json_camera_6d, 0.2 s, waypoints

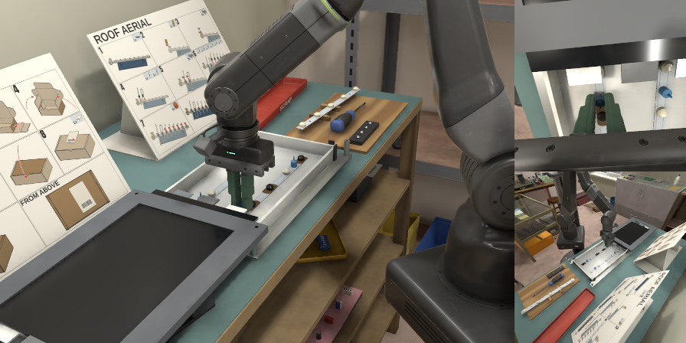R -27 54 1007, 3 89 46, -87 -20 45, 12. Base. Camera 549, -4 -88 -47
{"arm": {"position": [-0.027, 0.054, 1.007], "rotation": [-0.495, 0.419, -0.761, -0.868, -0.204, 0.453], "gripper": 0.012}, "base": [0.000, 0.000, 0.000]}

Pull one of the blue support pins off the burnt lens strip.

{"arm": {"position": [-0.027, 0.050, 1.005], "rotation": [-0.495, 0.420, -0.761, -0.868, -0.204, 0.453], "gripper": 0.008}, "base": [0.000, 0.000, 0.000]}
